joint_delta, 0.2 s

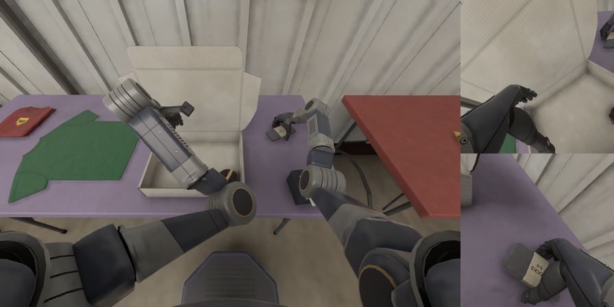R joints 10 58 6 34 21 -64 -47, 706 -255 16, 0 0 -100, 88 47 0, 86, tips 15 -3 124, 21 97 126, 4 97 125, -12 98 122, -27 95 107. L joints -48 64 60 110 -45 -98 -39, 503 182 207, 0 0 -100, -100 0 0, 96, tips 15 12 123, 21 -106 124, 4 -106 125, -13 -107 122, -28 -104 102. Torso joints 502. Base. Camera 109 -1 611, 61 0 -79, 0 -100 0

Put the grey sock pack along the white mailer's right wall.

R500500500500500500500491t500508500i500493500m500492500r500492500l499491502 B500500500
